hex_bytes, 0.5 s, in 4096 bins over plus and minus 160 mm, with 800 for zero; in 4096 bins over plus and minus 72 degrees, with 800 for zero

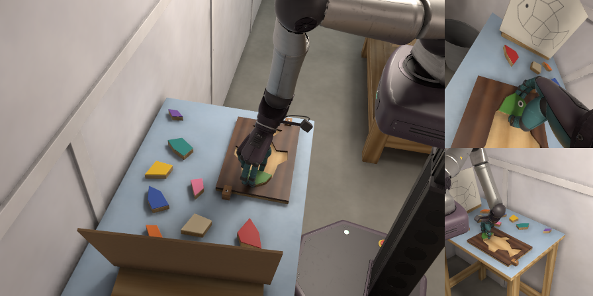R 106 877 769, 0 100 0, -57 0 -82, 46, tips 15 16 124, 24 78 125, 6 77 125, -10 43 56, -22 41 51. Base. Camera 909, 1 71 71, 100 -1 0

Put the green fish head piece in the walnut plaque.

80C8057C48008008006C57E36E082980D8CD81B8028A281A800800800800800800800800800
